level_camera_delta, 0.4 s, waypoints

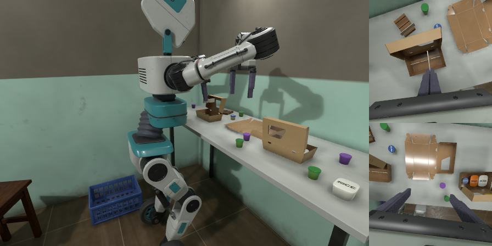R 291 156 959, 0 100 0, 41 0 -91, 128. L 141 238 1245, 16 99 7, 32 1 -95, 1. Base. Camera 390, 0 31 95, 100 1 0

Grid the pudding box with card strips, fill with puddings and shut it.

R500500500 L513559502500485500499 B500500500
